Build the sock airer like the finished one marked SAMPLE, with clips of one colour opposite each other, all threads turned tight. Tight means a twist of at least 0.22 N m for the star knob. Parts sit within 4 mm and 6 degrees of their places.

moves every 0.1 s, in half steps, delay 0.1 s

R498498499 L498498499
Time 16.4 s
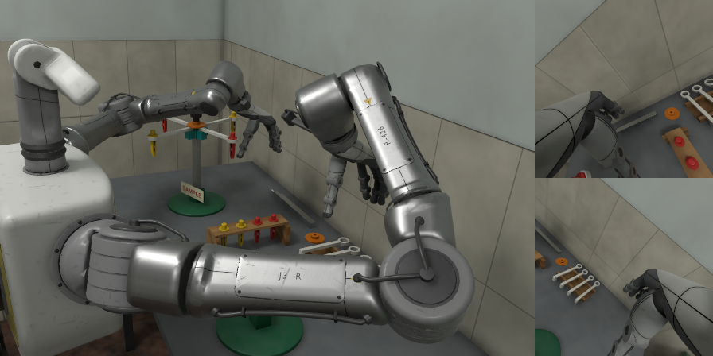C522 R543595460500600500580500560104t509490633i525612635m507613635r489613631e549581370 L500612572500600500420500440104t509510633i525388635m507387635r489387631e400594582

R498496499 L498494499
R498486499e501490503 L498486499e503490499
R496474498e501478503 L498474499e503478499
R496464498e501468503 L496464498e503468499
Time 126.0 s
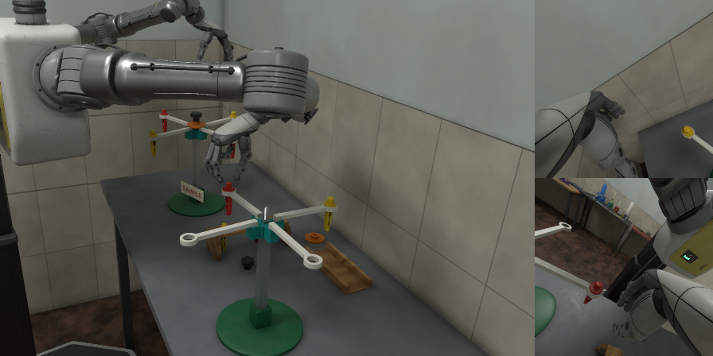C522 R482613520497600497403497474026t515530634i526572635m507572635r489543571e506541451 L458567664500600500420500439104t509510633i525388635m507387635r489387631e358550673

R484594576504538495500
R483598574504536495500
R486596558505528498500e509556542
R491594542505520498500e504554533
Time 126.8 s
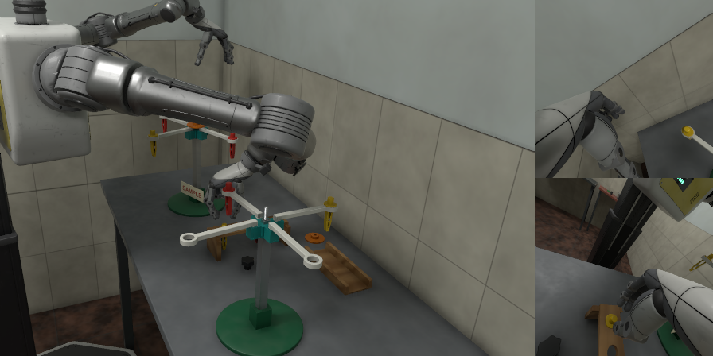C522 R479646539499600499400499505026t515530634i526572635m507572635r489543571e509561465 L458567664500600500420500439104t509510633i525388635m507387635r489387631e358550673

hold
hold
R501518498
R501534498t500503500i500498500m500498500
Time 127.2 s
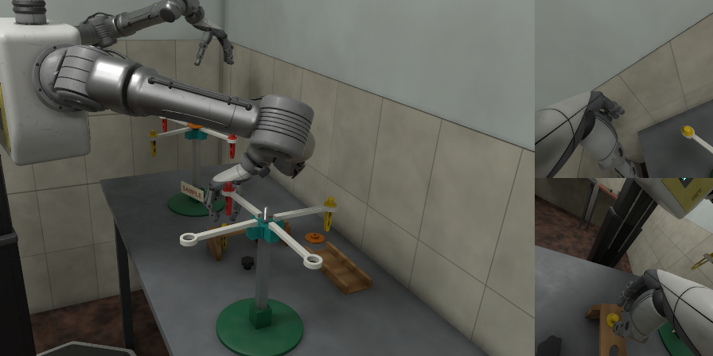C522 R479647539500600500400500506026t515530634i526572635m507572635r489543571e509562465 L458567664500600500420500439104t509510633i525388635m507387635r489387631e358550673

R501528498t501506500i500495500m500495500
R499512497t501506500
Rt501505500i500495500m500495500
Rt501505500i500495500m500495500
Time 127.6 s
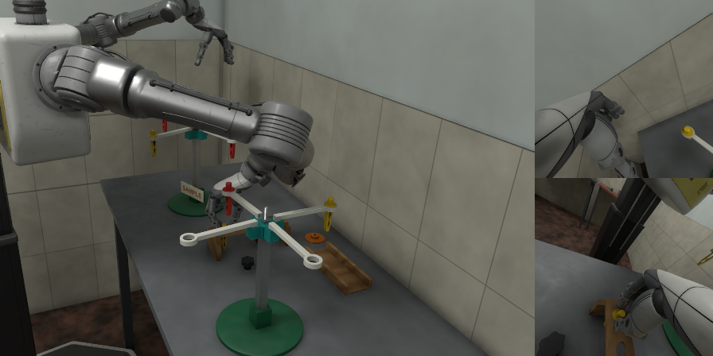C522 R479652539500600499400500506015t516535635i526567635m507567635r489543571e508565466 L458567664500600500420500439104t509510633i525388635m507387635r489387631e358550673

Rt501505500i500495500m500495500
Rt501505500i500495500m500495500
R498494499t500500499i500495500m500499500
R498472499i500494500
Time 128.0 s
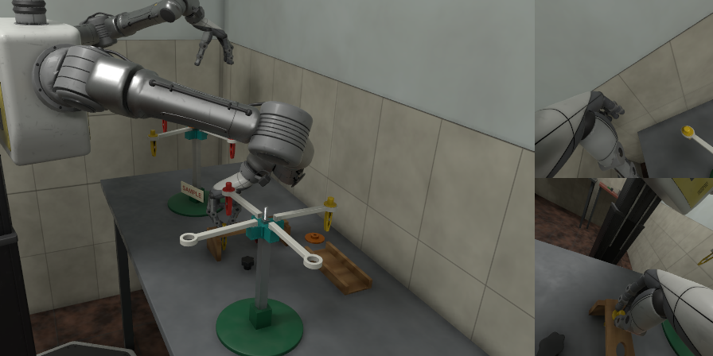C522 R479652539500600499400500506007t517539635i526561636m507563636r489543571e508565466 L458567664500600500420500439104t509510633i525388635m507387635r489387631e358550673

R498444499t501504499i499499500m500497499
R498414499t501511498i499498499m499495498r500500498
R497392496t502515496i499497498m499493497r500500497
R489388486t501514496i499494498m499493497r500500497
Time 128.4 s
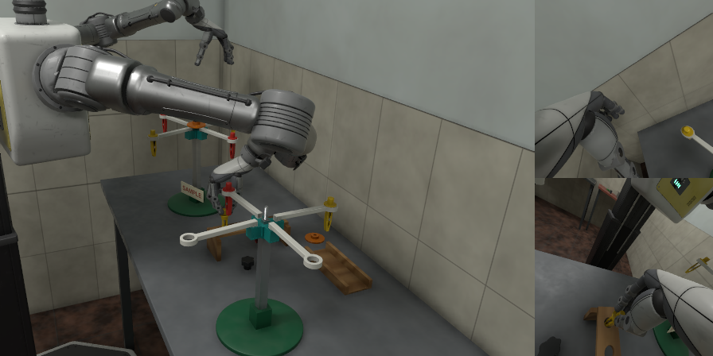C522 R479638539500600500400500506005t517540635i526560636m507563636r489543570e509559463 L458567664500600500420500439104t509510633i525388635m507387635r489387631e358550673

R477398469t501514495i498494497m500491496r500500497
R462420445500498500500t501514495i498494497r500500497
R450438423t501514495r500500497
R444446407499498502500t501513496r500500497
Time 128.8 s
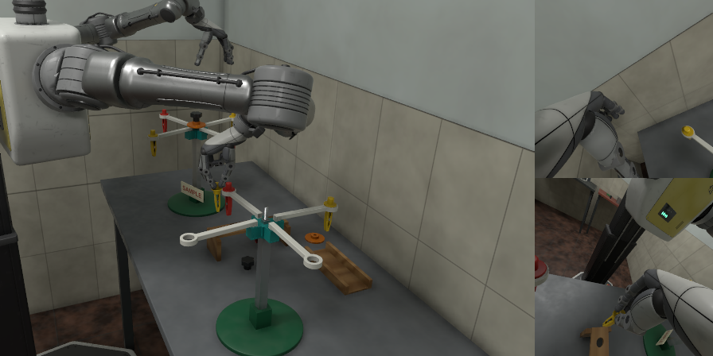C522 R473618530501600500400501505003t517542634i526559635m507563636r489543566e507546454 L458567664500600500420500439104t509510633i525388635m507387635r489387631e358550673

R446446398499498502500t501513496r500501497
R453444394499496502500t501513495r500501497
R461442394t500514495
R469442391497498501500t500513495r500501498
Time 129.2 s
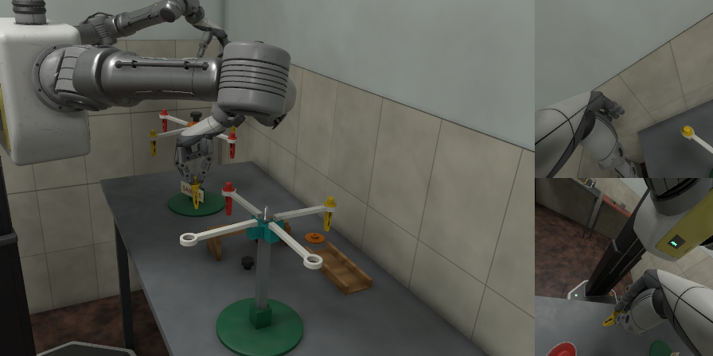C522 R463606508502600501400502503003t517542634i526559635m507563636r489544562e496535433 L458567663500600500420500439104t509510633i525388635m507387635r489387631e358550673

R477442390497498501500t500513496
R486442388497496501500t500513496r500502499
R495442387t500513495
R504442387497498501500t500513495e367446440
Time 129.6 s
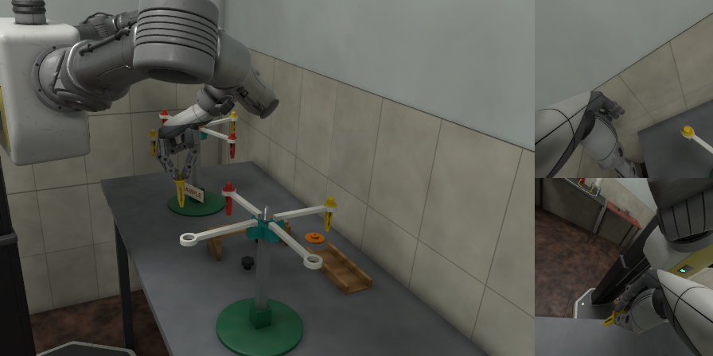C522 R459594484502600501400502501003t517542634i526559635m507563636r489546561e471518412 L458567663500600500420500439104t509510633i525388635m507387635r489387631e358550673

R512442389498498499500t500513495
R523444389498496499500t500513495
R529446392t500513495
R532454404496498500500t500513496e437490488
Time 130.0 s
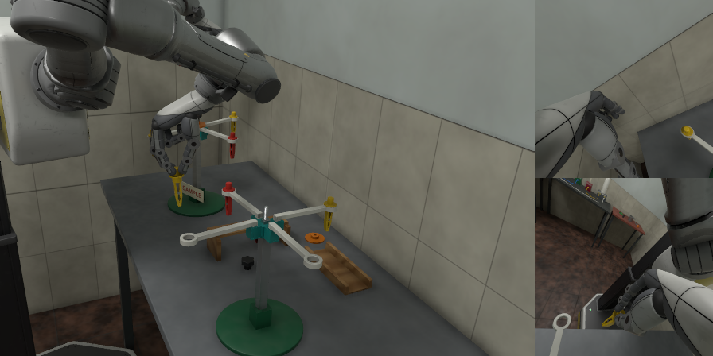C522 R463581461502600501400502499003t517542634i526559635m507563636r489547560e441508401 L458567663500600500420500439104t509510633i525388635m507387635r489387631e358550673

R532468418t499513496e461498493
R525500437496498498500t499513496
R517530459t499513495i499495498
R508542477t499513495
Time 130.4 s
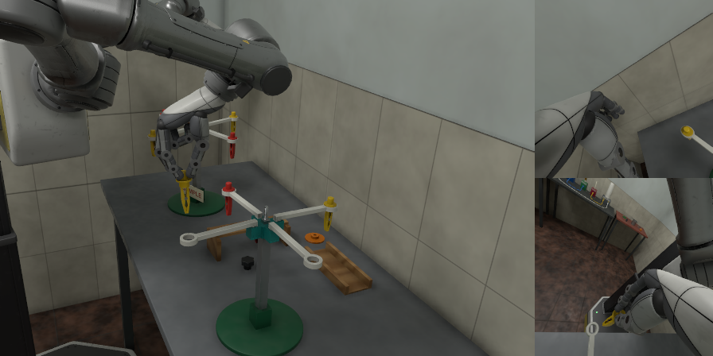C522 R469578445503600501400503498003t517541634i526559635m507562636r489547560e430506400 L458567663500600500420500439104t509510633i525388635m507387635r489387631e359550673

R502540492t499513495
R498526499t499513496
Rt499513496
R496500498t499511497i499496499
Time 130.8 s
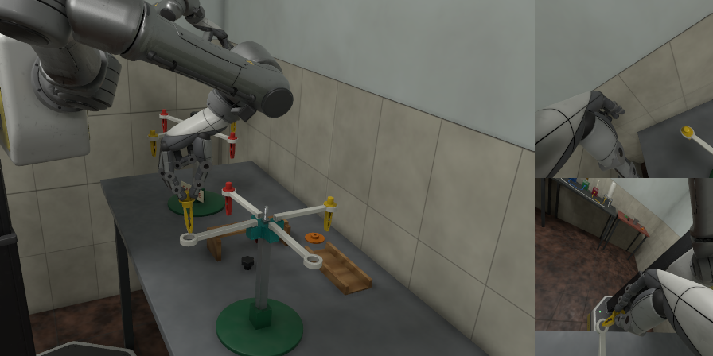C522 R470586443502600500400502498003t517542634i526559635m507563636r489547560e432506400 L458567663500600500420500439104t509510633i525388635m507387635r489387631e359550673

Rt498509497i499497499m499492496
Rt498509497
Rt498509497
Rt498509497m500493497
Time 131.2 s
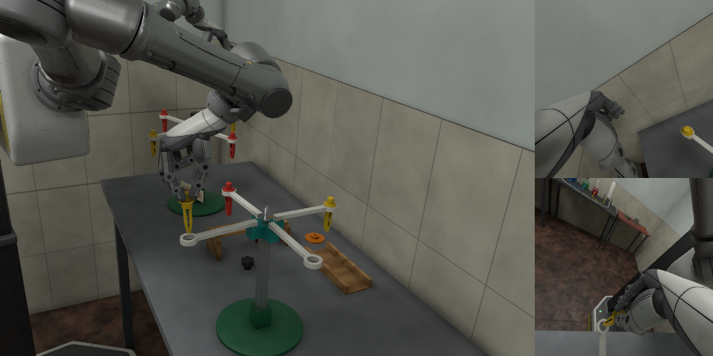C522 R470586443503600500400503498003t517541634i526559635m506562635r489547560e432506400 L458567663500600500420500439104t509510633i525388635m507387635r489387631e359550673

Rt498509497
R495498502t498509497
Rt498509497
Rt498509497
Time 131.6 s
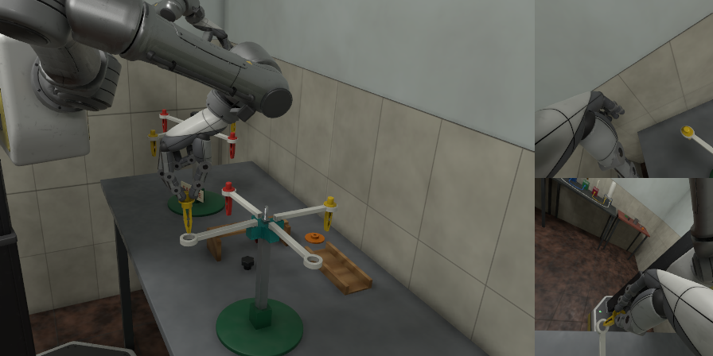C522 R470586443503600500400503498003t517541634i526559635m506562636r489547560e432506400 L458567663500600500420500439104t509510633i525388635m507387635r489387631e359550673

Rt498509497
Rt497509497
Rt497509497
R498500499500494500500t497509497
R498506499501484503500t497509497
R498510499501478503500t497509497
R500510500501476503500t497509497
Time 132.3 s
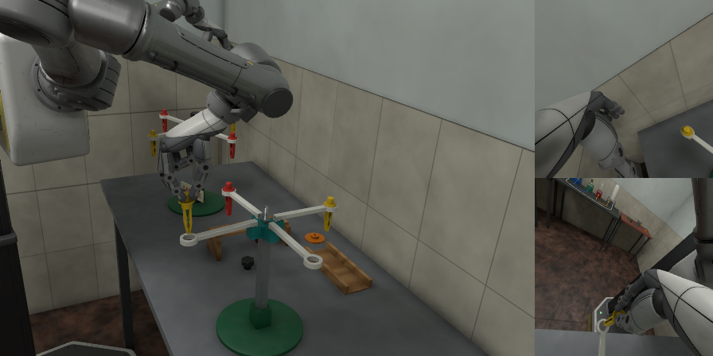C522 R470586443502600500400502493003t517541634i526559635m506562636r489547560e433506400 L458567663500600500420500439104t509510633i525388635m507387635r489387631e359550673

R500518500502480501500t497509497
R498530499t497509497e522512499
R498542499500498500500t497509497
R499548497499500502500t497510497
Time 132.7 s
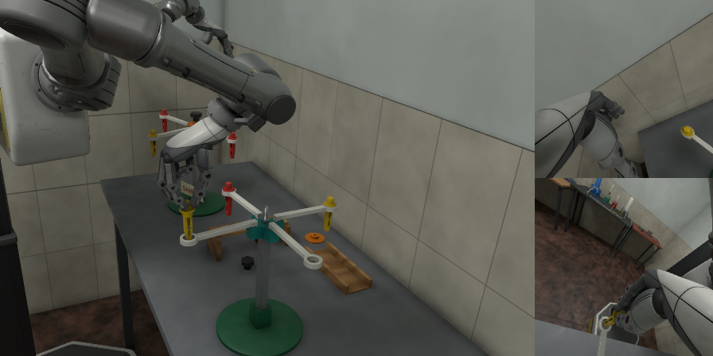C522 R470591443501600501402501479003t517541634i526559635m506562636r489547560e438508400 L458567664500600500420500439104t509510633i525388635m507387635r489387631e359550673

R501548498t497511496i499496499m500492496
R500542500501500503500t497513496m500491496
R498530499t498506498i499498499m500495498
R498514499t500499500i500500499m499500500
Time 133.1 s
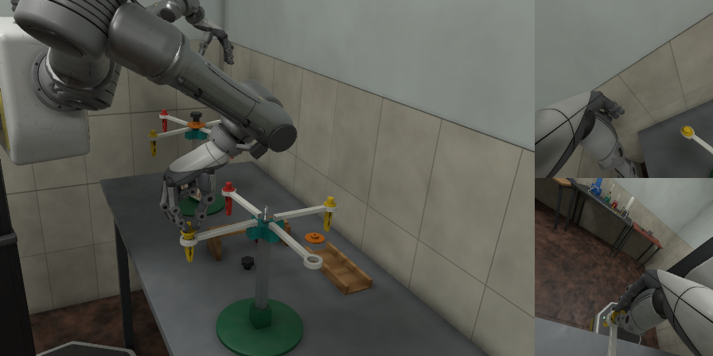C522 R471602443499600501402499479003t517541634i526559635m506562636r489547560e444509402 L458567664500600500420500439104t509510633i525388635m507387635r489387631e359550673

R496504500500500500500i500501500m500501500
R496500500t500499500i500501500
Ri500501500m500501500
Rt500499500i500501500m500501500
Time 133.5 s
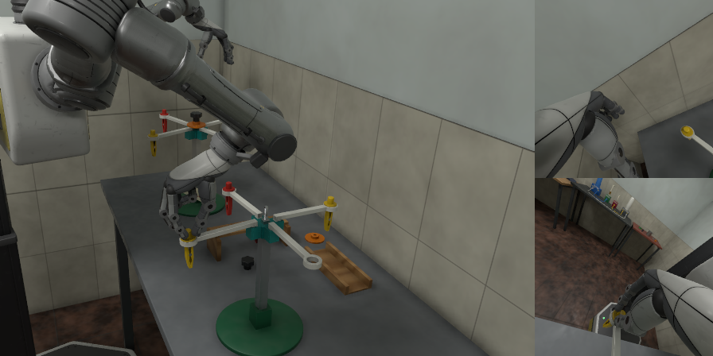C522 R470604443498600501402498479006t517540635i526560635m506564636r489547560e446510402 L458567663500600500420500439104t509510633i525388635m507387635r489387631e358550673

Rt499495500i500506500m500505500
Rt499492500i500510500m500509499r500498505
Ri500508500m500506499r500497507
Rm501501500r500497507
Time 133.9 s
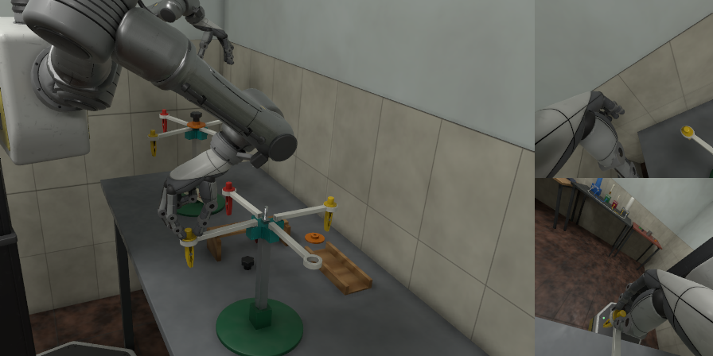C522 R471604443498600501402498479017t516535635i526566635m506569636r489546562e446510402 L458567664500600500420500439104t509510633i525388635m507387635r489387631e359550673

Rr500499505
R497484501t500498500i500501500m501500500r500500504
R497460501m500501500
R496440509e478498494
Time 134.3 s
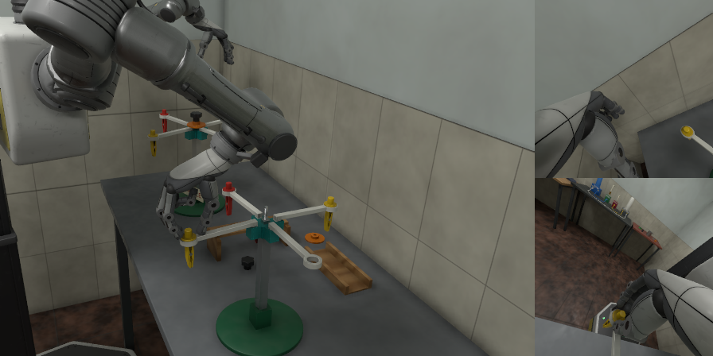C522 R471603443498600501402498479023t515531634i526571635m507571636r489543570e445509402 L458567663500600500420500439104t509510633i525388635m507387635r489387631e359550673

R493434523e486502496
R489450548500498500500e513508501
R485480575500494500500
R485504597500494500500
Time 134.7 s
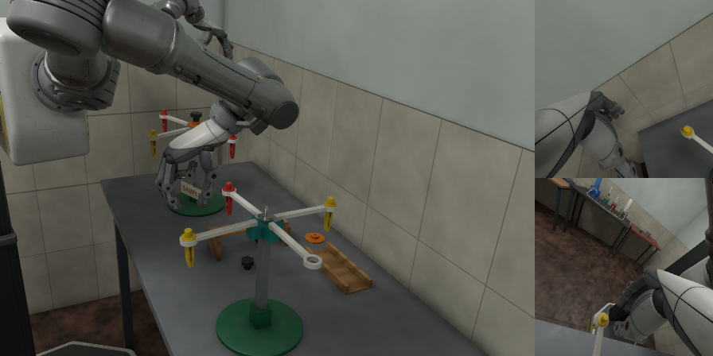C522 R470591448499600501402499479025t515530634i526571635m507571636r489543571e442509401 L458567663500600500420500439104t509510633i525388635m507387635r489387631e359550673

R487514613500494500500
R489516623500492500500
R492518625502492501500
R501518624502492501500
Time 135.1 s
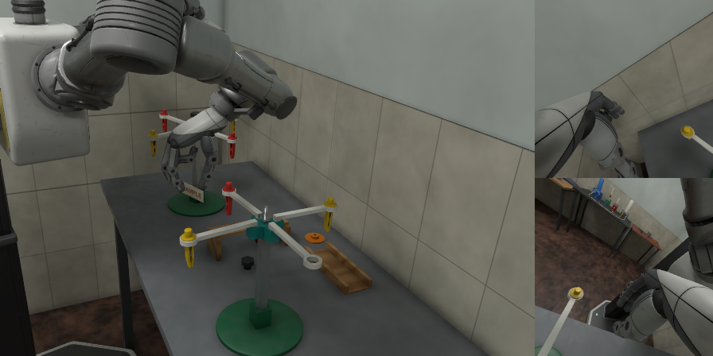C522 R468594475499600500404499473025t515530634i526571635m507571636r489543571e472519412 L458567664500600500420500439104t509510633i525388635m507387635r489387631e359550673

R509518623503492499500
R517520623503492499500e613550613
R525520622503492499500e597540623
R533518619501492498500e582540622
